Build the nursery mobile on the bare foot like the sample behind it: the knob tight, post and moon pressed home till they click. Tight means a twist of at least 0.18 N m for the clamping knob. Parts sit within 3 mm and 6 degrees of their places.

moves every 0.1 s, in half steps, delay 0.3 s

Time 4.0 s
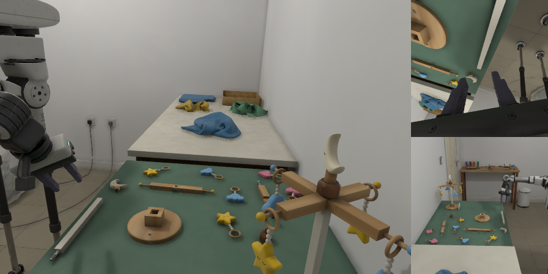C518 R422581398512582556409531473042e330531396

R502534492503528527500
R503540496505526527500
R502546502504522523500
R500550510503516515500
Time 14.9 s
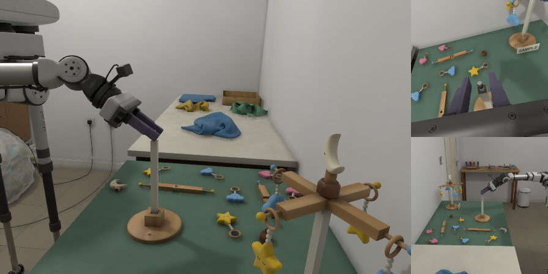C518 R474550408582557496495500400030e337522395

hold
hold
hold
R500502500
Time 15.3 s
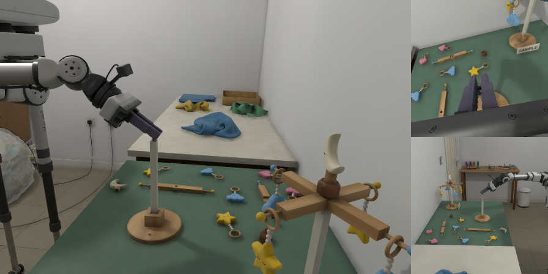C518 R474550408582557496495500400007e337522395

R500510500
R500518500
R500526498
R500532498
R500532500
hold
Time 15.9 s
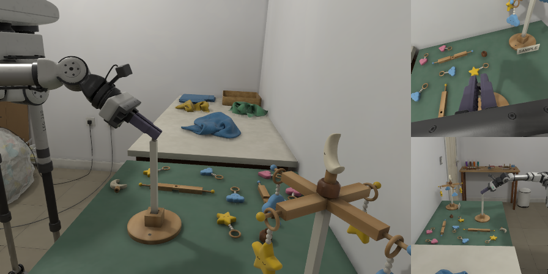C518 R474550408583555495495500400007e337523395

hold
R500512500
R500502500
R500498500
R500496500
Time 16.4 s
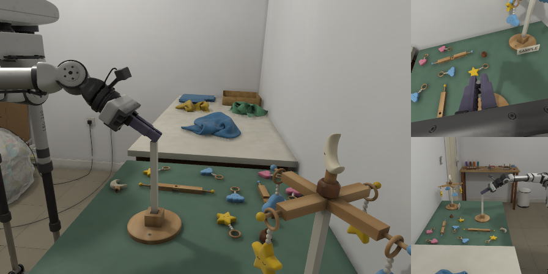C518 R474551408583555496495500400007e336524395

R498494500
hold
hold
hold
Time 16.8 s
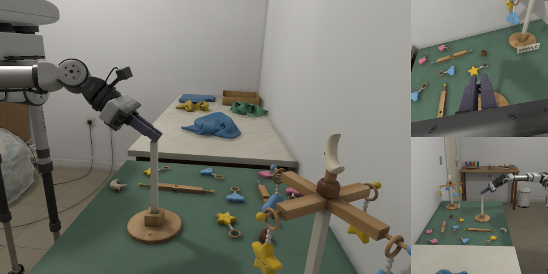C518 R474551408582557496495500400007e337523395

R498496500
R498498500500500500523
hold
hold
R500500500
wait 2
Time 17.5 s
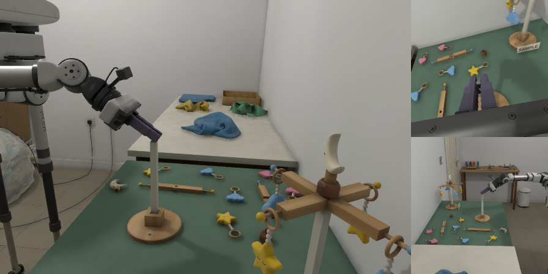C518 R474551408582557496495500400019e337523395

R496498501
R473484503
R453468503
R446462504
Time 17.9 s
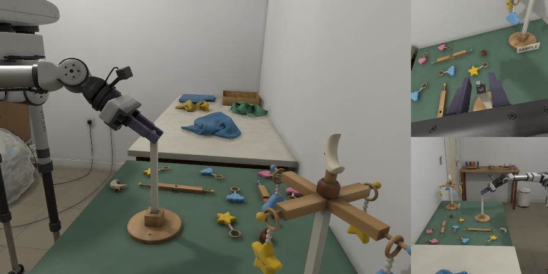C518 R474551408582557496495501400030e337523395

R455468503
R475484501
hold
R500500500
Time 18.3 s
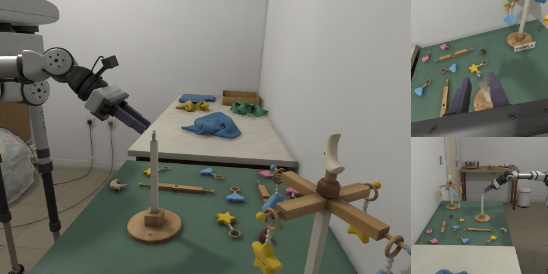C518 R465544409582557496494500400030e327520398

hold
R496498501500500500518
R480484510504506503500e486474511
R466470520509514506500e480458519
R472470527514524511500
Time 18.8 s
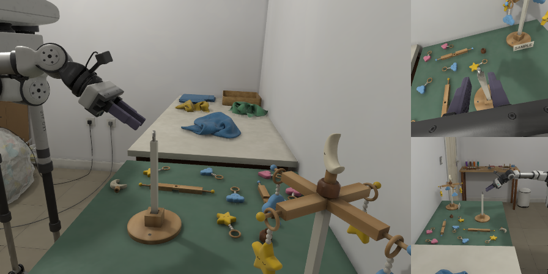C518 R463544409582557496495500400030e326520398

R492486533520530514500
R515500538521532516500e556462496
R529508542519532516500e578480486
R540518544519532516500e599496480
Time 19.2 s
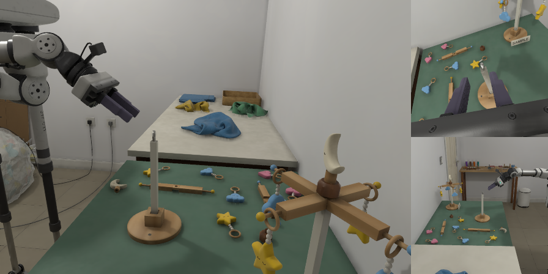C518 R458539413578562491483507402048e325510401

R550526546519532516500e613496485
R558536548521532518500e627512488
R564542549519532518500e631508499
R568548550519532518500
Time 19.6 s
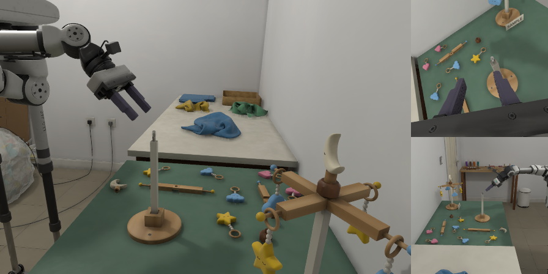C518 R464541421567572484460517410048e344508398

R570552550519532518500
R572558550519532518500
R574562551519532518500
R574566549519530518500
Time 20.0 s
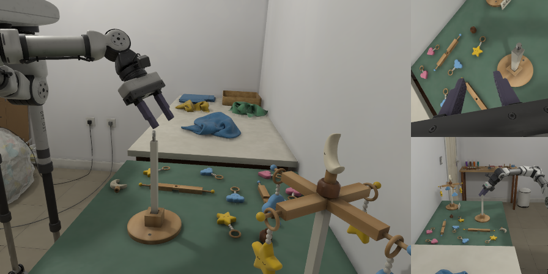C518 R477550431553583481438522424048e370508400

R572566548519530518500
R570568548517532518500
R570568548517532518500
R569566546517532518500
